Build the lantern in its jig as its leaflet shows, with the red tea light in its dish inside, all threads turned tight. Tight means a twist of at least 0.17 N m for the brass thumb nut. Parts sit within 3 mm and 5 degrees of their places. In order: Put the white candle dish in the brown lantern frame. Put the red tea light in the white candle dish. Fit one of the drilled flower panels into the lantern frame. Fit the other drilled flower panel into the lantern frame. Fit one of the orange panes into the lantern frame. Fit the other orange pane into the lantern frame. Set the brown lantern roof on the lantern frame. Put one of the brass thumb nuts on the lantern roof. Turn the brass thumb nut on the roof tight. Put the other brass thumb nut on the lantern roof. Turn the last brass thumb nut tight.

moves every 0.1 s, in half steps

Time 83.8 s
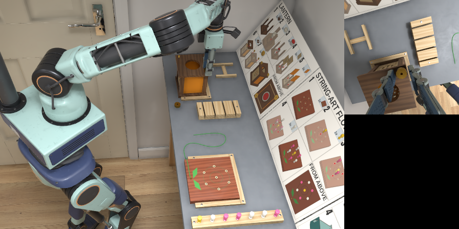C549 R538724512499600501522501403033e503631435

R500500500500388500500
R502500499500394500500
R500500500500422500500e510522492
R498500501500464500500
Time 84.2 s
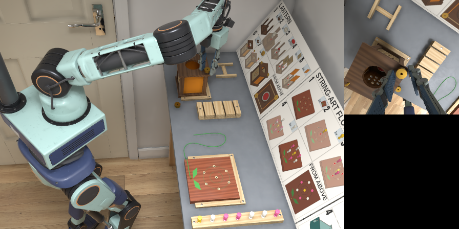C549 R538724512499600501582501443033e505637432

R500500500
hold
hold
R500500500500502500486
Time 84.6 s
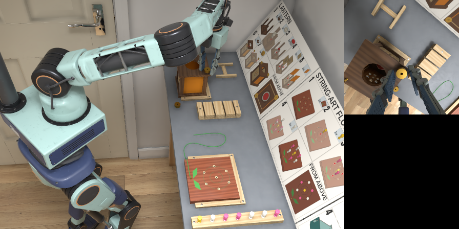C549 R538724512500600501584501446034e505637432

hold
hold
hold
hold
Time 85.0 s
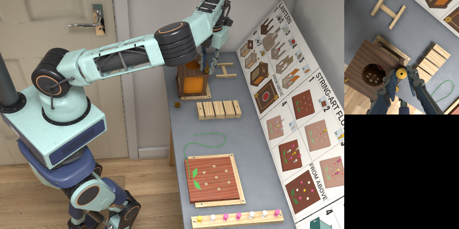C549 R538724512500600501584501446024e505637432

R500500500500500500494
R500500500500522500500
R500500500500564500500
R500500500500596500500e492480511
